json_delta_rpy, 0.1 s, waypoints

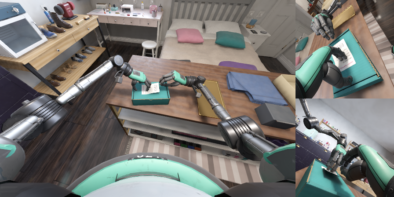R 510 -88 945, 4 87 -49, 1 49 87, 2, tips 16 41 121, 23 57 124, 7 58 125, -10 43 57, -22 41 51. L 506 41 903, 1 -2 -100, -6 100 -2, 56, tips 15 -16 124, 24 -84 125, 6 -88 125, -10 -40 66, -21 -39 60. Base. Head 0 52. Camera 93 -2 1374, 58 0 -81, 0 -100 0

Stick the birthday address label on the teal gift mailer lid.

{"right": {"position": {"x": 1.5, "y": 2.4, "z": -1.2}, "rotation": {"roll": -0.1, "pitch": 0.2, "yaw": 0.1}, "grip": 0.11, "thumb": {"thumb_x": -1.0, "thumb_y": -7.0, "thumb_z": 3.0}, "index": {"index_x": 1.0, "index_y": 3.0, "index_z": 1.0}, "middle": {"middle_x": 0.0, "middle_y": 2.5, "middle_z": 0.0}, "ring": {"ring_x": 0.0, "ring_y": -1.0, "ring_z": 3.0}, "little": {"little_x": 1.1, "little_y": -1.8, "little_z": 4.9}}, "left": {"position": {"x": -0.5, "y": 7.5, "z": -10.9}, "rotation": {"roll": 0.7, "pitch": 0.9, "yaw": 0.3}, "grip": 0.66, "thumb": {"thumb_x": 0.0, "thumb_y": 13.0, "thumb_z": 1.0}, "index": {"index_x": 0.1, "index_y": -0.1, "index_z": 0.0}, "middle": {"middle_x": 0.3, "middle_y": 8.8, "middle_z": 0.1}, "ring": {"ring_x": -0.1, "ring_y": -0.3, "ring_z": 0.3}, "little": {"little_x": -0.6, "little_y": -0.7, "little_z": -0.9}}, "base": {"forward": 0.1, "left": 0.3, "turn_left": 0.0}, "head": {"pan": 0.3, "tilt": -0.1}}
